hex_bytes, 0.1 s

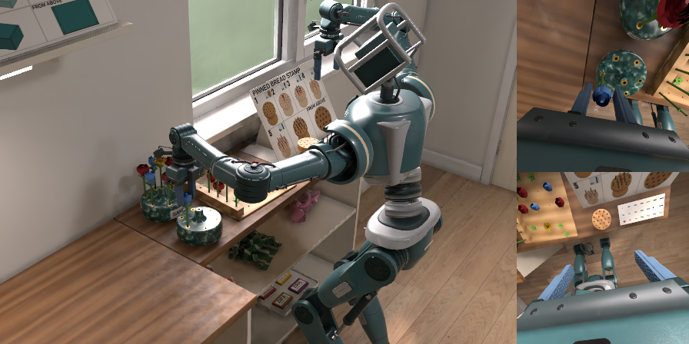R 243 838 2074, 0 100 0, 61 0 80, 110. L -201 1062 1625, 0 100 1, 61 0 79, 38. Base. Camera 1229, 1 51 86, 100 -1 0

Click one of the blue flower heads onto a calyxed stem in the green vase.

800800800800800800000800800800800800800A15800800800
